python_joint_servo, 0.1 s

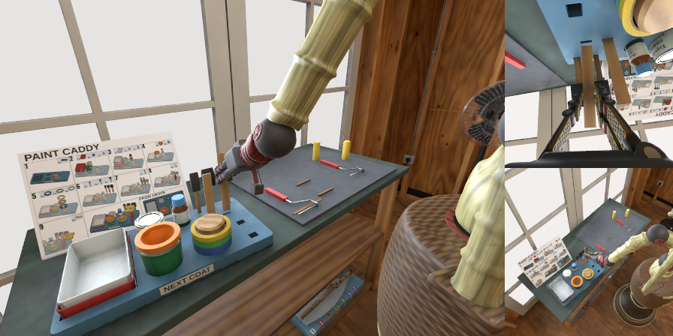R joints -58 -6 62 95 -121 36 157, 470 435 1007, 77 28 -57, -27 96 10, 24. Torso joints 265. Base. Camera -153 516 1278, 89 -24 -38, -27 -96 -4
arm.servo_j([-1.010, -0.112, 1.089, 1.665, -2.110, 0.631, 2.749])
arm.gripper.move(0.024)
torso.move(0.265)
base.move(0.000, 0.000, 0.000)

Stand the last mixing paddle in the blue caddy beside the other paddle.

arm.servo_j([-1.017, -0.111, 1.106, 1.661, -2.121, 0.646, 2.767])
arm.gripper.move(0.000)
